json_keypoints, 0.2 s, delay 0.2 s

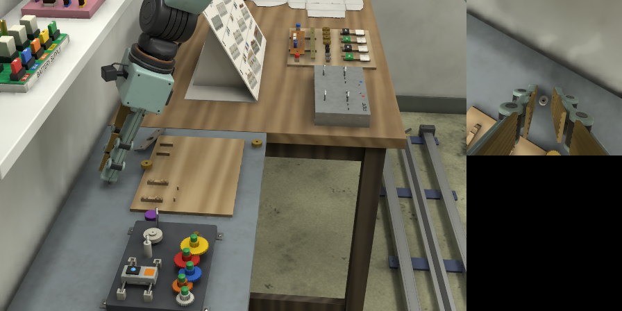R 914 -203 42, 38 17 -91, 39 -92 0, 24. Base. Camera 542 871 759, 9 -84 -53, -99 -10 0
{"arm": {"points": [867.6, -223.2, 150.7, 905.3, -183.0, 41.8, 922.3, -223.7, 41.7]}, "base": [0.0, 0.0, 0.000]}

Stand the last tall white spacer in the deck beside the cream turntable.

{"arm": {"points": [866.8, -223.3, 150.0, 910.2, -194.1, 41.5, 918.0, -212.7, 41.5]}, "base": [0.0, -0.1, 0.000]}
